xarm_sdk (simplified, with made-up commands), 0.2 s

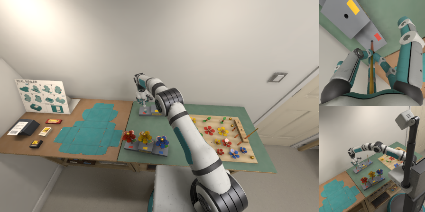R 683 370 136, 0 0 -100, 0 100 0, 2, tips 0 -9 146, 89 -29 145, 6 7 146, -6 7 147, -89 -29 145. Base. Camera 21 195 894, 64 4 -76, 7 -100 0
arm.set_servo_cartesian([682.6, 369.6, 135.9, -180.0, 0.1, -180.0])
arm.set_gripper_position(11)
arm.move_thumb(0.0, -9.0, 146.5)
arm.move_index(89.2, -28.6, 144.9)
arm.move_middle(6.1, 7.2, 146.4)
arm.move_ring(-5.6, 6.8, 147.0)
arm.move_little(-89.2, -28.6, 144.9)
base.move(0.0, 0.0, 0.0)

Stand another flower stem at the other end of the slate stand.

arm.set_servo_cartesian([682.9, 369.6, 132.6, -180.0, 0.1, -180.0])
arm.set_gripper_position(0)
arm.move_thumb(0.0, -3.0, 143.2)
arm.move_index(89.8, -28.8, 144.6)
arm.move_middle(2.6, 3.2, 143.4)
arm.move_ring(-2.3, 1.0, 143.9)
arm.move_little(-89.8, -28.8, 144.6)
